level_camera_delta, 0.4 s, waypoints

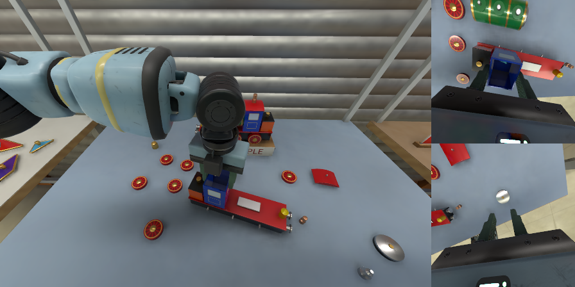R 426 269 101, -1 100 0, 95 1 -30, 32. L 7 323 214, 0 100 0, 95 0 -32, 55. Base. Camera 448, 0 69 73, 100 0 0

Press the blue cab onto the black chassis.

R500500500 L500512500500500500490 B500500500
